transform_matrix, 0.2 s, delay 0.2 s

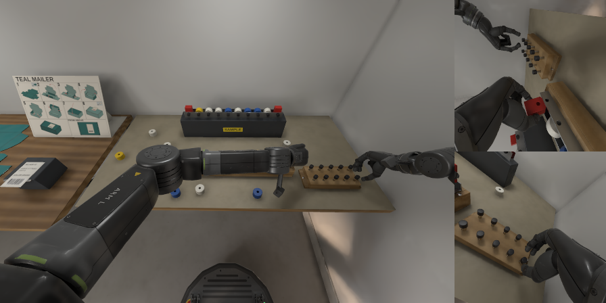R 444 -509 81, 0 5 -100, 100 -1 0, 27, tips 15 26 124, 24 68 125, 6 68 126, -10 40 66, -22 39 60. L 514 -248 98, 75 -1 -66, 2 100 0, 16, tips 15 -24 124, 15 -65 125, 7 -45 63, -10 -42 56, -22 -42 51. Base. Head 0 45. Camera 92 -4 585, 68 0 -73, 0 -100 0
right matrix: 0.011 1.000 -0.001 0.444 0.999 -0.011 0.051 -0.509 0.051 -0.002 -0.999 0.081; gripper: 0.027; thumb: 0.015 0.026 0.124; index: 0.024 0.068 0.125; middle: 0.006 0.068 0.126; ring: -0.010 0.040 0.066; little: -0.022 0.039 0.060
left matrix: -0.662 0.021 0.750 0.514 0.017 1.000 -0.013 -0.248 -0.750 0.004 -0.662 0.098; gripper: 0.016; thumb: 0.015 -0.024 0.124; index: 0.015 -0.065 0.125; middle: 0.007 -0.045 0.063; ring: -0.010 -0.042 0.056; little: -0.022 -0.042 0.051
base: 0.000 0.000 0.000
head: -0.001 0.783

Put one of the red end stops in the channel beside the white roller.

right matrix: 0.011 1.000 0.000 0.444 0.999 -0.011 0.051 -0.509 0.051 -0.001 -0.999 0.082; thumb: 0.015 0.025 0.124; index: 0.024 0.067 0.125
left matrix: -0.565 0.018 0.825 0.508 0.009 1.000 -0.016 -0.248 -0.825 -0.001 -0.565 0.089; gripper: 0.001; thumb: 0.017 -0.043 0.119; index: 0.018 -0.048 0.119; ring: -0.011 -0.042 0.057
